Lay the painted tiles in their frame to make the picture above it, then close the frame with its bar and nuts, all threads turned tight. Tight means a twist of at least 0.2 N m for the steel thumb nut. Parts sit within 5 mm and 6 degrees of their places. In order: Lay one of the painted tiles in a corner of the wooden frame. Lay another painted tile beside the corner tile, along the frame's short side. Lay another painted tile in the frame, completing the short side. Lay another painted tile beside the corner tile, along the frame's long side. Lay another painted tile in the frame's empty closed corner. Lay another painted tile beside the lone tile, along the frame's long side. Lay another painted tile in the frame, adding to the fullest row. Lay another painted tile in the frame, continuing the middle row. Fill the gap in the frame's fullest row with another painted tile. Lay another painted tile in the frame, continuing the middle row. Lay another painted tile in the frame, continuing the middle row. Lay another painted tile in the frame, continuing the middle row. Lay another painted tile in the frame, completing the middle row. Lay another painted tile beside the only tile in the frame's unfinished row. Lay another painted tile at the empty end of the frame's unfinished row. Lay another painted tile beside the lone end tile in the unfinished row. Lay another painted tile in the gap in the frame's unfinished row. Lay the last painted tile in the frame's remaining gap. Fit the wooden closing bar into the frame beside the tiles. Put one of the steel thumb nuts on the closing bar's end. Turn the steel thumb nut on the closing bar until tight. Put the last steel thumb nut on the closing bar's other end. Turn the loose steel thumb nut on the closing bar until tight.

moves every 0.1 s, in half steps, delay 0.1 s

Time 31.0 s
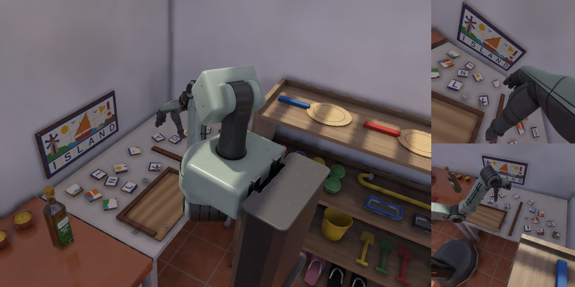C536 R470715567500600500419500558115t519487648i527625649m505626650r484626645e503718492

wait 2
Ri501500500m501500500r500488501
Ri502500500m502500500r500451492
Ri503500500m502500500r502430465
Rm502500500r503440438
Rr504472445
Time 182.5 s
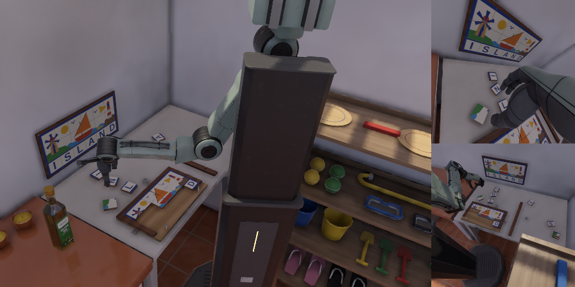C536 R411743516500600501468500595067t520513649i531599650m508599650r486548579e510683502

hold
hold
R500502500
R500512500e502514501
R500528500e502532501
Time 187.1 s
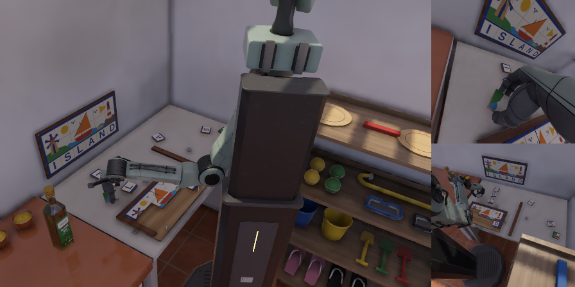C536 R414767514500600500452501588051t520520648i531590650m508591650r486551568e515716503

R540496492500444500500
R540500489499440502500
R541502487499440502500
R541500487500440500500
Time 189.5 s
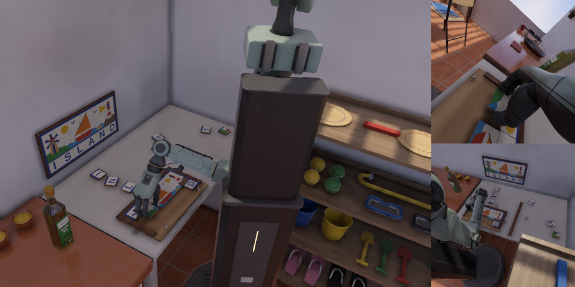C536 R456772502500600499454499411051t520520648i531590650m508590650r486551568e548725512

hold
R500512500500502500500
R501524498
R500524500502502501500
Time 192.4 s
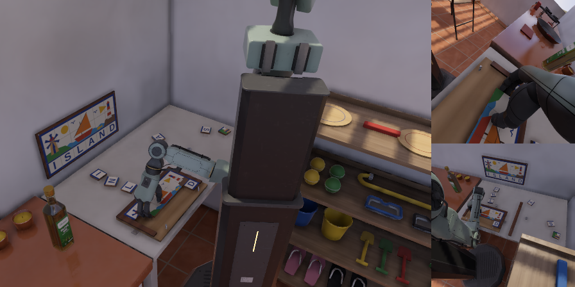C536 R458775509509598518454521414063t520515649i530597650m508597650r486549576e546725511

R495498491t500498500i500501500m499501500r500500501
R495492493i500502500m500502500r500499503
R498484499
R502474504496502502500i500502500r500500503
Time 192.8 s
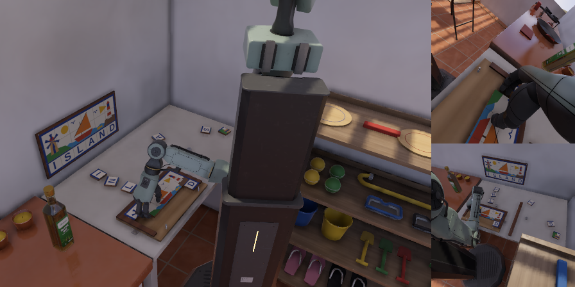C536 R458774507510598519454521414065t520514649i531598650m508598650r486548577e545724511

R505468512492506504500i500501500m500501500
R516468531489516507500
R525472552488526508500
R534482569487538510500
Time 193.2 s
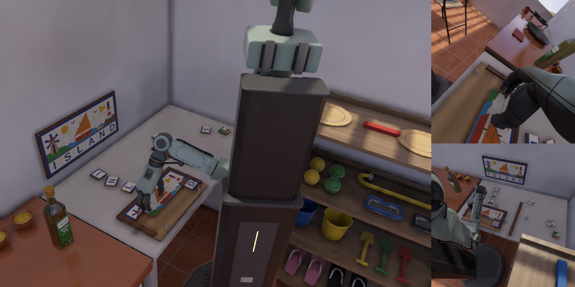C536 R460768512507599511446513417066t520513649i531599650m508599650r486549580e548725512

R539492581487546510500
R544498591491550508500
R548500599495556506500
R551502604499558504500
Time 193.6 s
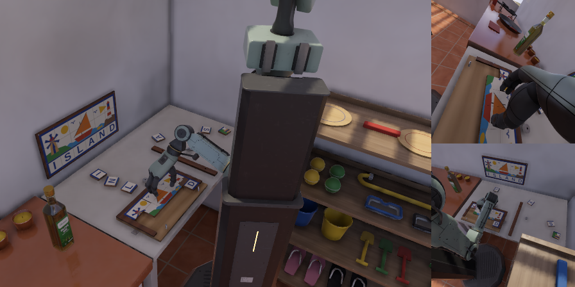C536 R468766530501600500419501441067t520513649i531599650m508599650r486549580e559725508

R553502606502560501500
R552502607501562498500
R552502607503562497500
R552500607504560498500
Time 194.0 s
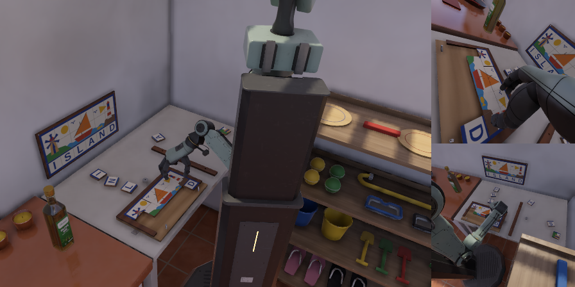C536 R480766553499600498401499483067t520513649i531599650m508599650r486549580e564724501

R552502607504560498500
R552502607503562497500
R552502607503562497500
R552502607503560497500
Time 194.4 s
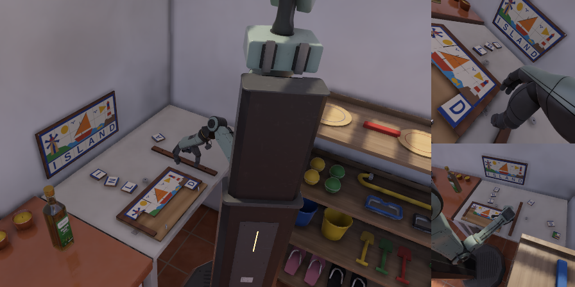C536 R491766577500600499404500529067t520513649i531599650m508599650r486549580e562724499

R553500608503562497500
R553500608501562498500
R552500607503562500500
R550500609504562498500
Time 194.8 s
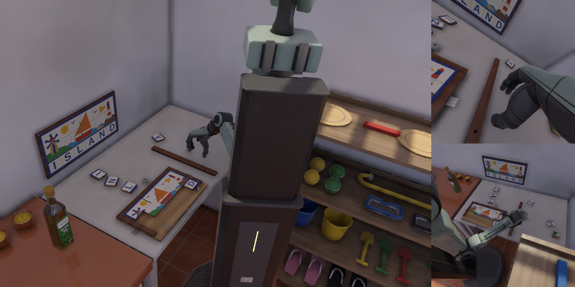C536 R502766600499600498428500569067t520513649i531599650m508599650r486549580e558725504

R550500609503562497500
R550500609503562497500
R550500609503560497500
R553500608503560497500
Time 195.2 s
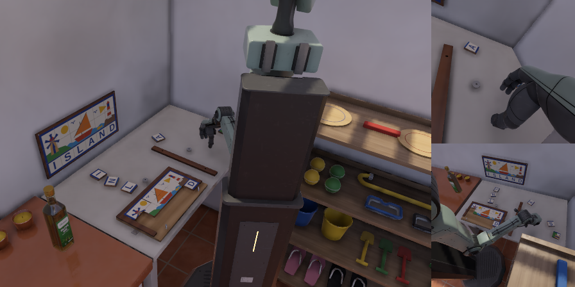C536 R514766624499600499466501594067t520513649i531599650m508599650r486549580e554725515

R553500608503562497500
R550502609503562497500
R550506609501562498500
R548510602503558500500
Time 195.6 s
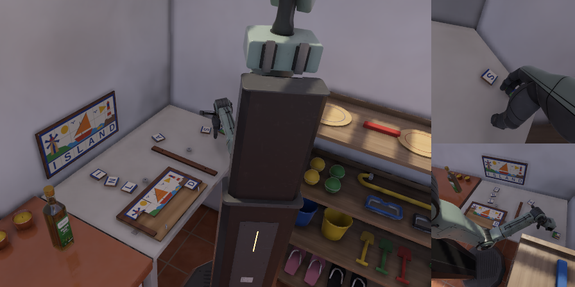C536 R525767647500600499512501599067t520513649i531599650m508599650r486549580e549722533

R543514595503554497500
R540518584503548497500
R534518569503540497500
R523518547503528497500
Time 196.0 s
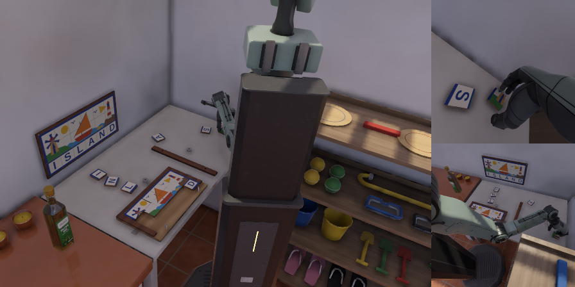C536 R535770667499600499549501587067t520513649i531599650m508599650r486549580e545715553

R511514527501516498500
R504508511
R500502503501502498500
hold
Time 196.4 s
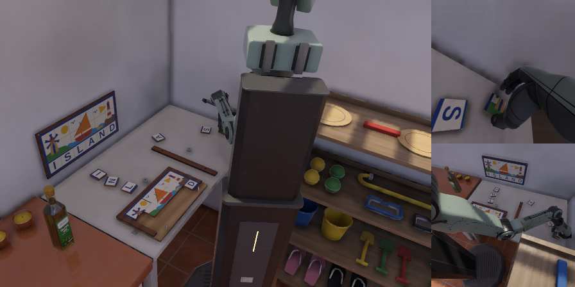C536 R537773672500600499558501581067t520513649i531599650m508599650r486549580e543710562

hold
hold
hold
R503512500502500501500
R507524498
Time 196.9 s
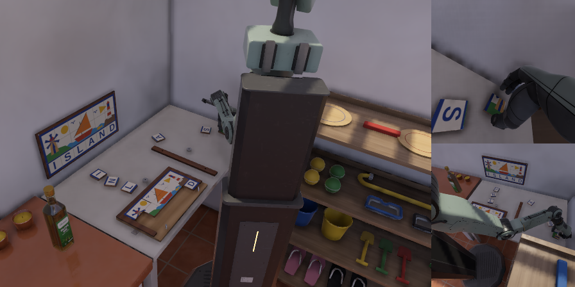C536 R537773673500600500558500581067t520513649i531599650m508599650r486549580e543710562

R504530498
R500528500t500502500i500498500m500498500
R500522500t500506500i500495500m500495500
R500516500i500495500m500495500
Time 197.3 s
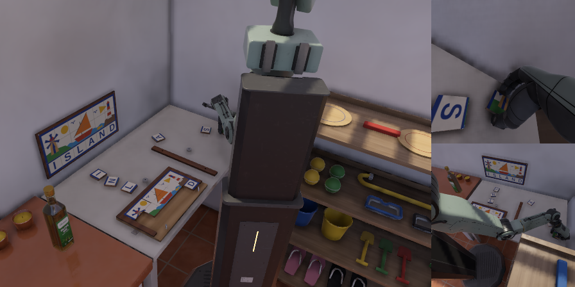C536 R538780672500600500558500581065t520514649i531598650m508598650r486549580e543710562

Ri500495500m500495500
Rt500504500i500495500m500495500
Ri500495500m500495500
Rt500499500i500499500m500495500
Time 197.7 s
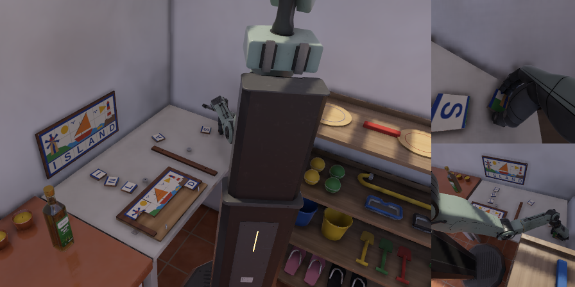C536 R538781672500600500558500581054t520519649i531592650m508592650r486549580e543710562

Rt500504500i500499500m500499500
Rt500509499i500497500m500497499r500500497
Rt501515498i500495499m500496498
Rt501513498r500500496
Rt501514498i499493499m500493498r500500497
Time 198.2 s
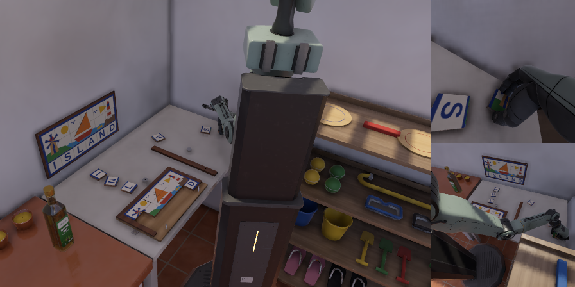C536 R538781672500600500558500581052t520520649i531591650m508591650r486549577e543710562

Rr500500497
R500498500r500500497
R500490500r500501497
R500476500
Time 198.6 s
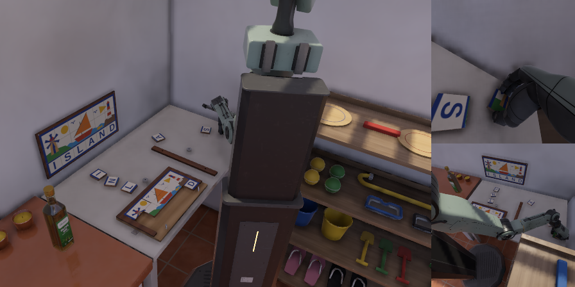C536 R538781672500600500558500581051t520521648i531591650m508591649r486549573e543710562

R497458497500498500500r500501497
R491448492500496500500
R475448480500492500500r500501497
R457456464500488500500
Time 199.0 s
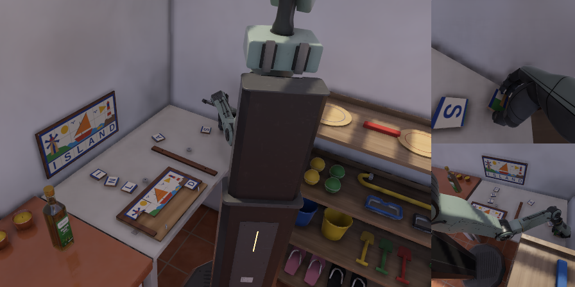C536 R536771671500600501557499582051t520521648i531591650m508591649r486550570e544711560

R438472446500482500500
R423486429498476499500r500501499
R417496419498474499500
R415500412499474502500
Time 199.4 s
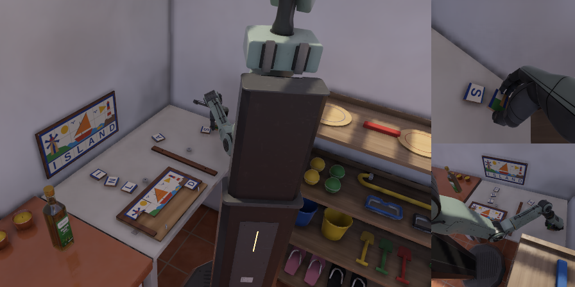C536 R522766658500600501544499590051t520521648i531591650m508591649r486551568e542716550

R417502409499472502500
R420502406499472502500
R424502404499472502500
R426502401497472500500
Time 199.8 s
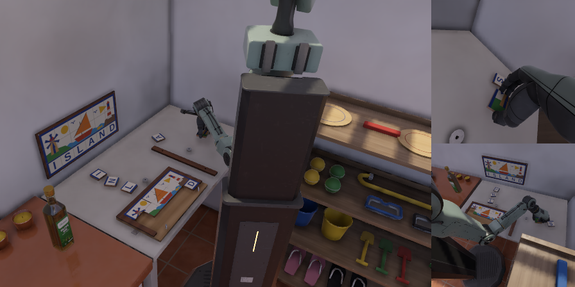C536 R504766637500600501524499597051t520521648i531591650m508591649r486552568e543721534

R430502399497472500500
R432502397499472502500
R436502395499472502500
R438502392497472500500
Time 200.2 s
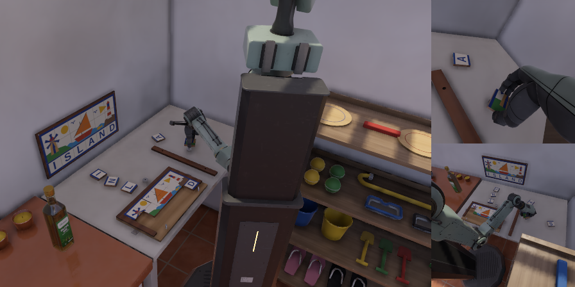C536 R489766615500600501503499600051t520521648i531591650m508591649r486552568e547724521

R442502391497472500500
R445502390499472502500
R449502388499472502500
R452500385497470500500
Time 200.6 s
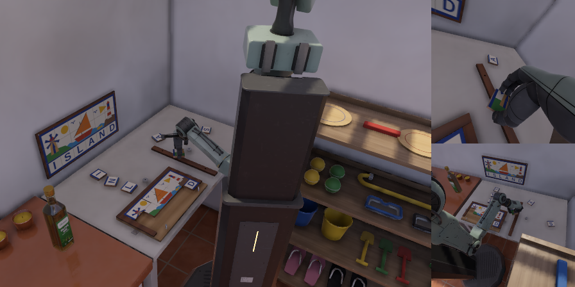C536 R476766591500600502482498598051t520521648i531591650m508591649r486552568e553725512

R456500384497470500500
R459502383497470500500
R463502384497470500500
R467502382496470502500
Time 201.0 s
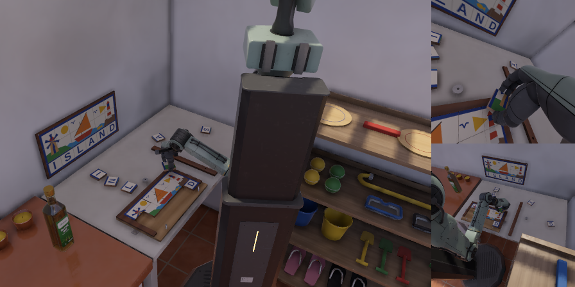C536 R467766565501600502460499592051t520521648i531591650m508591649r486552568e561725508

R470502379496470502500
R471502378497468500500
R477502377497468500500
R481502378497468500500
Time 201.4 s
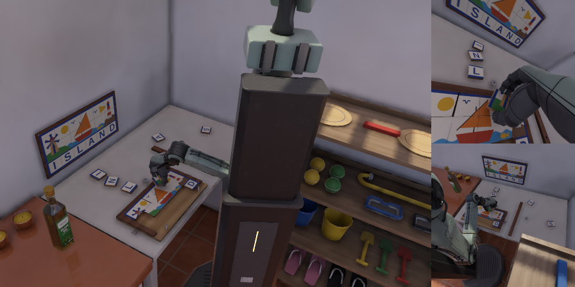C536 R461766539500600502440499580051t520521648i531591650m508591649r486552568e566725508

R484506378497466500500
R487510378497466500500
R492516380497466500500
R495520387497468500500
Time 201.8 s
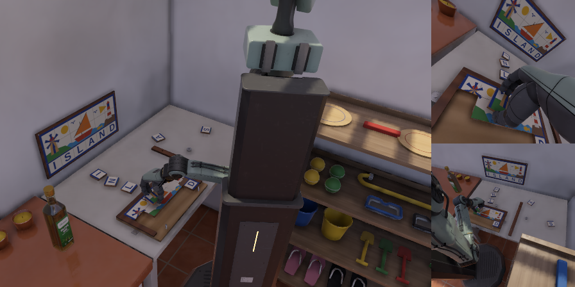C536 R458767512500600502422499563051t520521648i531591650m508591649r486552568e567724512

R495522408497474500500
R497520431497480500500
R500518459496488499500
R500512482497494500500
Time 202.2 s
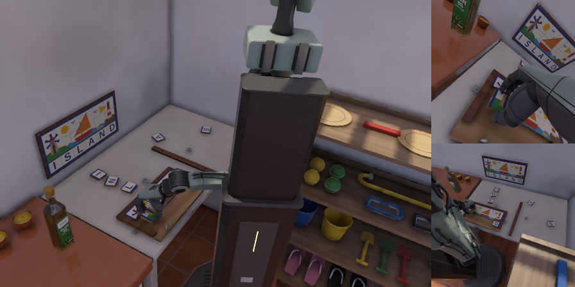C536 R457771494500600501412499548051t520521648i531591650m508591649r486552568e566724513

R499506494
R500502497
hold
hold
hold
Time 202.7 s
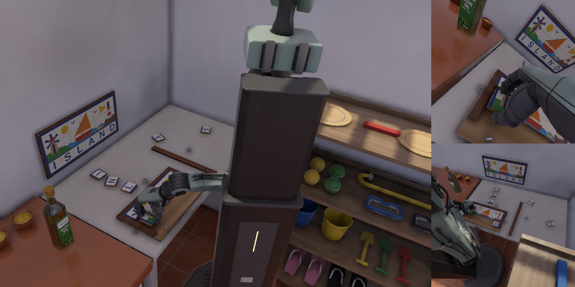C536 R457773492500600501412499547051t520521648i531591650m508591649r486552568e566724514

R496506502498498499500
R493512502
R494512501
R498512499
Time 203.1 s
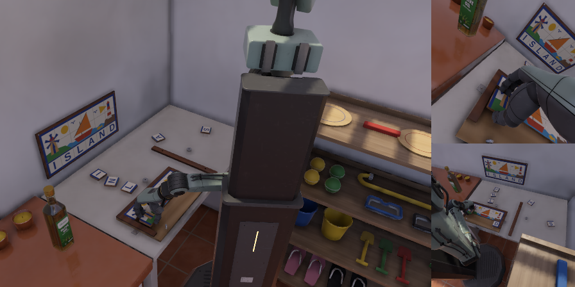C536 R456774493500600500411500546051t520521648i531591650m508591649r486552568e565725513

R500516500
R502516501t500510499i500495499m499495499
R502512501t500503500i500498500m500498500
R500506500t500499500i500501500m500501500
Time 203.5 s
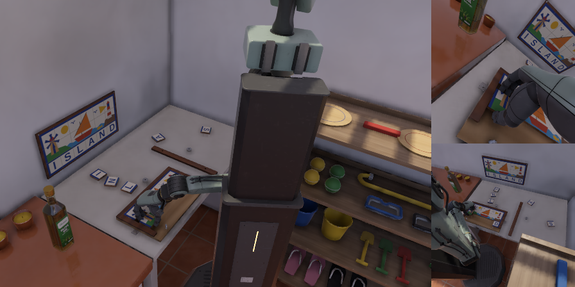C536 R456778493500600500411500546052t520520649i531591650m508591650r486552568e565725513

hold
R500500500i500501500m500501500
R503496500505500509500t500499500i500502500m500502500
R504490498511500522500t500497500i500504500m500504500
R501488498511500525500t500496500m500504500
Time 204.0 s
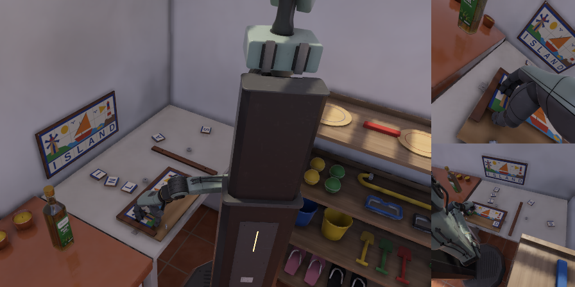C536 R456777493497600502411497546055t520519649i531593650m508593650r486552568e567724514

R495492503509500520500t500497500r500499503
R484496507507500514500t500499500i500501500r500498507
R478500511i500501500r500498507
R478500511t500501500
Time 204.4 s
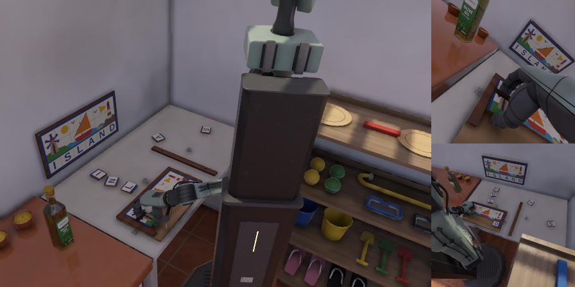C536 R454775493482598509413480545062t519515649i531596650m508597650r486550571e570724517

R485500509
R489500507
R495498503
R496500502
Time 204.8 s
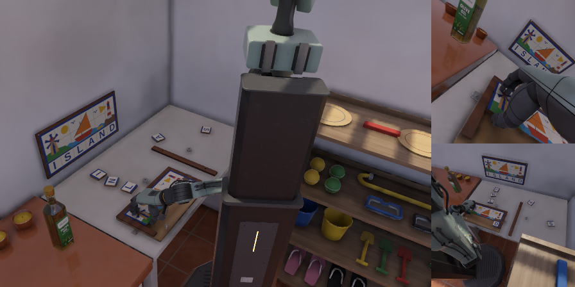C536 R451776495482598509413480545063t520515649i531596650m508597650r486549575e568724515

hold
Rt500502500
R500500500
Rt500503500
hold
Rt501504500
hold
R500500500
R504500498
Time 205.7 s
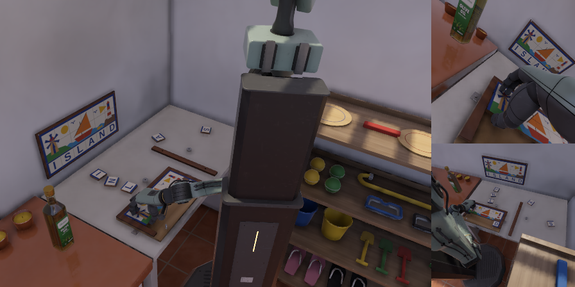C536 R450775496482598509413480545063t520514649i531596650m508597650r486549575e568724515

R508498496t500502500i500502500m500502500r500499501
R505492497t500501500i500503500r500499503
R501484498t500498500m500502500r500499504
R497474503500502497500t500497500i500501500
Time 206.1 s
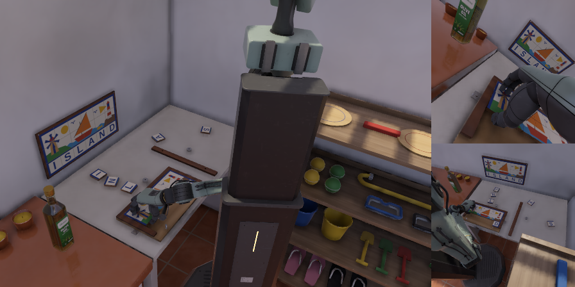C536 R452775495482598509413480545062t520517649i531598650m508598650r486549576e569724515

R492468509498504493500
R479468522493512489500
R465472539491522485500
R447480558490534484500t500499500
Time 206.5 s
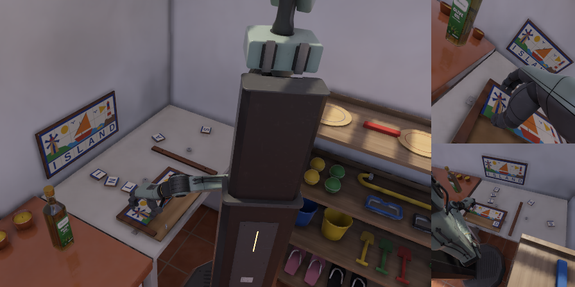C536 R450768497487599507414485550066t520514649i531599650m508599650r486548579e565725513

R435490573490542487500
R428496581492546491500
R427498585495550493500
R429498587498550496500
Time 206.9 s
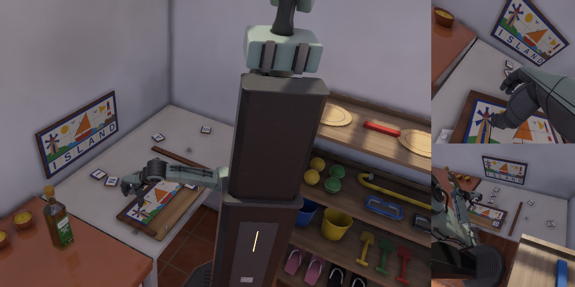C536 R437766512498600501432498573066t520513649i531599650m508599650r486548579e545724508

R430500585500550500500
R430504582502550501500
R431508581503548500500
R439510571503542500500
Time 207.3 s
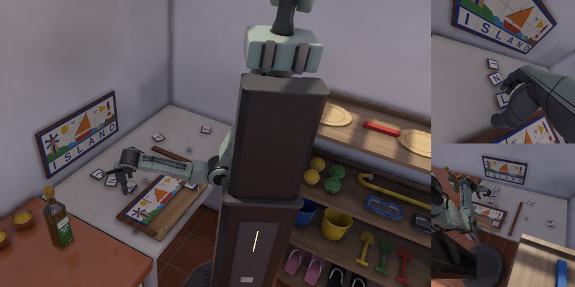C536 R421766531500600499464501593067t520513649i531599650m508599650r486548579e521719508

R448514563503536503500
R454516556503532503500
R459518549502528501500
R467518540502524501500
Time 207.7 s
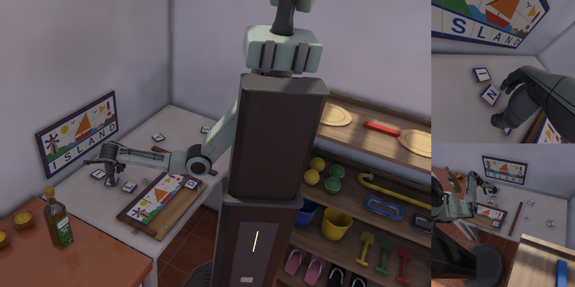C536 R409769545500600500493500600067t520513649i531599650m508599650r486548579e502709512

R481516523502514501500
R491510511502506501500
hold
hold
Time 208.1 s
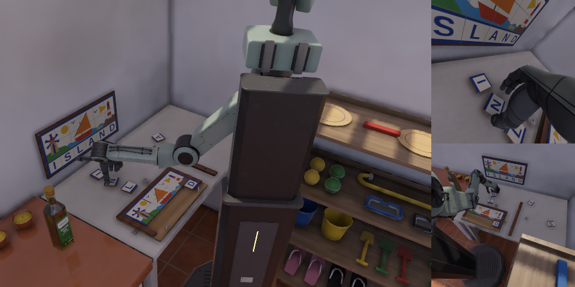C536 R404773551500600500505500600067t520513649i531599650m508599650r486548579e492702514

hold
hold
hold
hold
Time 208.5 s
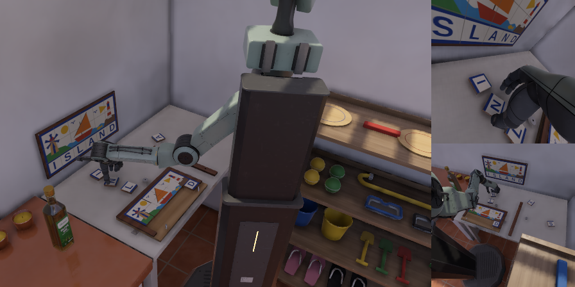C536 R404773551500600500505500600067t520513649i531599650m508599650r486548579e492702514

R500512500
R500524500498500499500
R498528499
R500528500t500502500i500498500m500498500
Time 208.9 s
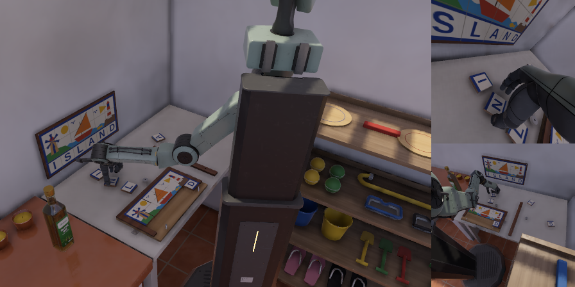C536 R404775551500600500505500600067t520513649i531599650m508599650r486548579e491701514

R500522500t500505500i500495500m500495500
R500514500i500495500
R500506500t500505500i500495500m500495500
Rt500504500i500495500m500495500
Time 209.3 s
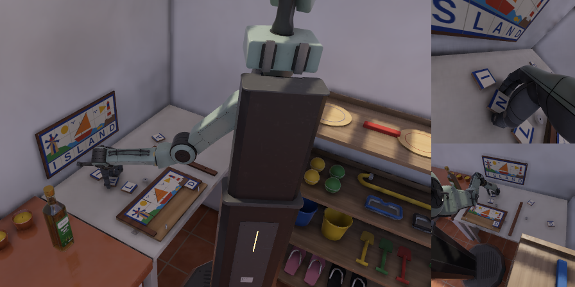C536 R404780551500600500505500600059t520517649i531595650m508595650r486548579e489700514

Rt500504500i500495500m500495500
Rt500499500i500495500m500501500
Rt500504500i500499500m500499500
Rt500510499i500498500m500497499r500501497
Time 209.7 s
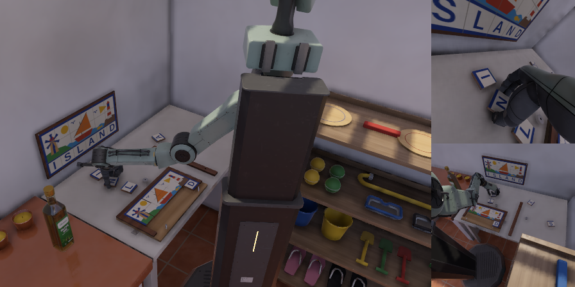C536 R404781551500600500505500600054t520518649i531591650m508591650r486548579e489700514

Rt501515498i499496499m500494498r500500496
Rt501513498
Rt501513498i499492499m500492499r500500497
R500500500r500500497
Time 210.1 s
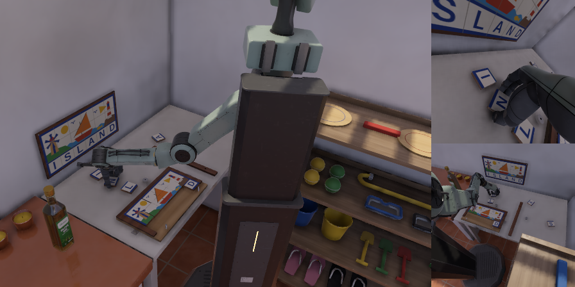C536 R404781551500600500505500600051t520521649i531591650m508591649r486548576e489700514

R500498500r500501497
R500488500r500501497
R501476498i500493499r500501497
R503460500500498500500
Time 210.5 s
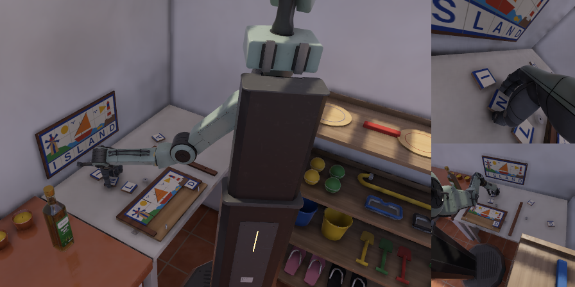C536 R404780551500600500505500600051t520520649i531590650m508590650r486549572e489700514

R506450499500494500500r500501497
R515452497500486500500
R525458495500478500500
R536472494500468500500r500501499
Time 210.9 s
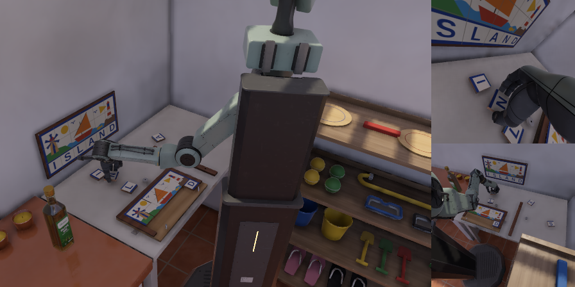C536 R405770551500600500499500600051t520520649i531590650m509590650r486551569e495705514

R544484490500460500500
R551494488500454500500
R559498489500446500500
R565500486500440500500
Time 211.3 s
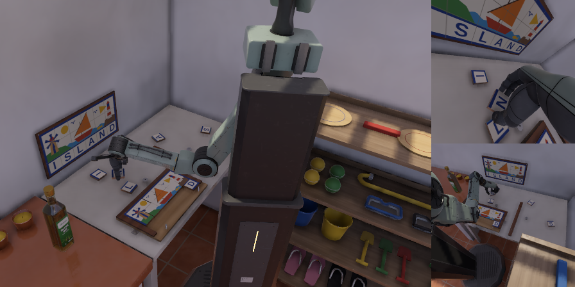C536 R415766549500600500471500596051t520520649i531590650m509590650r486551568e513716513

R567500485500438500500
R567500485500438500500
R565502486500440500500
R564502488500442500500
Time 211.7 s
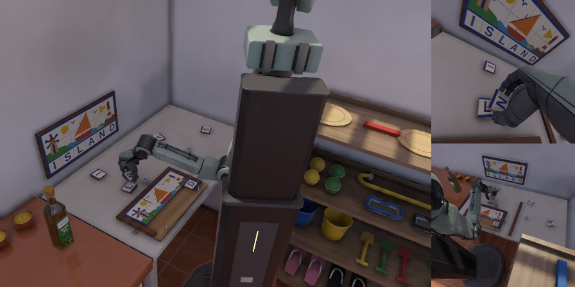C536 R429765546500600500430500572051t520520649i531590650m509590650r486551568e537723513

R563500487498444499500
R560500487498444499500
R559502489500444500500
R560502487500444500500
